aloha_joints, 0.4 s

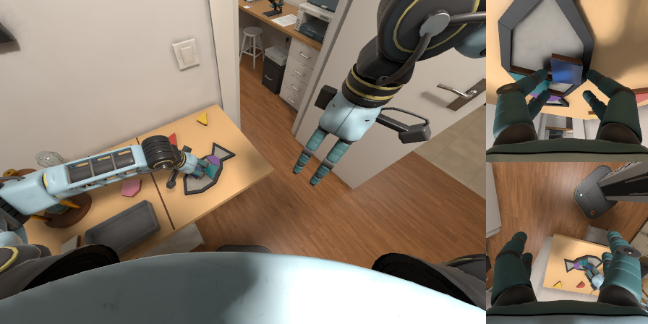R joints -31 130 62 130 -51 84 108, 317 -155 301, 0 0 -100, -78 63 0, 112, tips 19 -66 131, 19 66 131, -19 66 131, -19 -66 131. L joints 46 64 -70 127 -134 68 134, 428 189 35, 36 -13 -92, 36 93 1, 54, tips 19 35 131, 19 -36 131, -19 -34 131, -19 34 131. Torso joints 786. Base. Camera 121 2 572, 52 1 -85, 3 -100 0
[0.797, 1.113, -1.229, 2.225, -2.334, 1.194, 2.339, 0.49, 0.019, 0.035, 0.131, 0.019, -0.036, 0.131, -0.019, -0.034, 0.131, -0.019, 0.034, 0.131, -0.546, 2.269, 1.075, 2.270, -0.882, 1.473, 1.877, 1.00, 0.019, -0.066, 0.131, 0.019, 0.066, 0.131, -0.019, 0.066, 0.131, -0.019, -0.066, 0.131, 0.786, 0.000, 0.000, 0.000]

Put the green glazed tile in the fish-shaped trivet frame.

[0.877, 1.199, -1.159, 2.240, -2.107, 1.252, 2.159, 0.48, 0.019, 0.035, 0.131, 0.019, -0.035, 0.131, -0.019, -0.035, 0.131, -0.019, 0.034, 0.131, -0.546, 2.270, 1.075, 2.269, -0.882, 1.473, 1.877, 1.00, 0.019, -0.066, 0.131, 0.019, 0.066, 0.131, -0.019, 0.066, 0.131, -0.019, -0.066, 0.131, 0.786, 0.000, 0.000, 0.000]
